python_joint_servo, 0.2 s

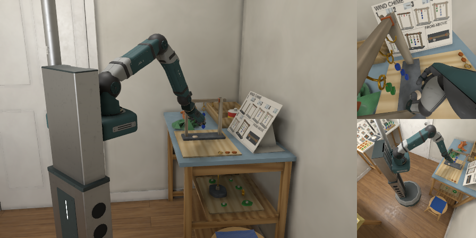R joints -4 57 93 -9 87, 726 83 121, 43 63 -64, 46 -77 -45, 13, tips 18 27 106, 18 66 107, 6 44 73. Torso joints 749. Base. Camera -661 -1048 648, 71 65 -27, 67 -74 0
arm.servo_j([-0.073, 0.998, 1.624, -0.153, 1.527])
arm.gripper.move(0.013)
arm.move_thumb(0.018, 0.027, 0.106)
arm.move_index(0.018, 0.066, 0.107)
arm.move_middle(0.006, 0.044, 0.073)
torso.move(0.749)
base.move(0.000, 0.000, 0.000)

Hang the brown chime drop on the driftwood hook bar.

arm.servo_j([-0.064, 0.987, 1.646, -0.165, 1.523])
arm.gripper.move(0.014)
arm.move_thumb(0.017, 0.027, 0.106)
arm.move_middle(0.006, 0.044, 0.074)
